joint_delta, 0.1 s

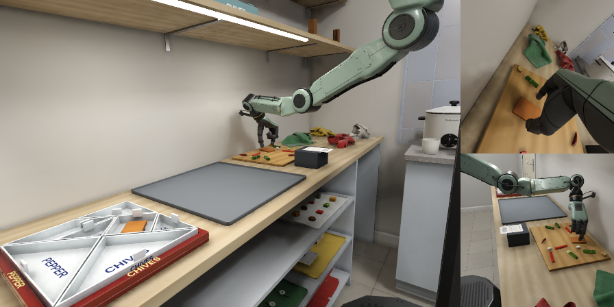R joints 13 55 40 -38 -96 89, 744 -282 58, -1 -1 -100, -27 -96 1, 35, tips 19 19 149, 20 93 150, 8 52 90, -13 48 79. Torso joints 598. Base. Camera -51 997 333, 63 -75 -21, -77 -63 -4

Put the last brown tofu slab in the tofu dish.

R501500492499510507501t500500500m500500500r500500500
